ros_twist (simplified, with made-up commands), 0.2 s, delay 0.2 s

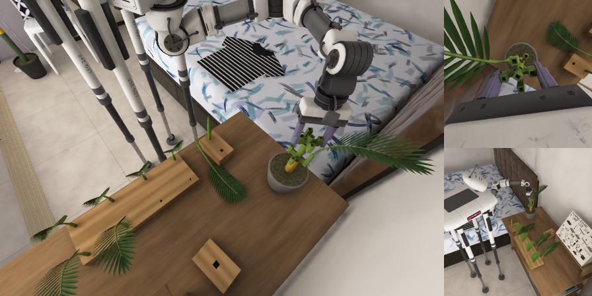R 778 -107 286, 9 -23 -97, -92 -40 1, 65. Base. Camera 719 -505 754, -25 46 -85, 86 50 2

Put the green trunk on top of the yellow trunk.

twist: {linear: {x: 0.000, y: 0.000, z: 0.000}, angular: {x: 0.00, y: 0.00, z: 0.00}}
gripper: {position: 0.075}
cmd_vel: {linear: {x: 0.000, y: 0.000}, angular: {z: 0.00}}
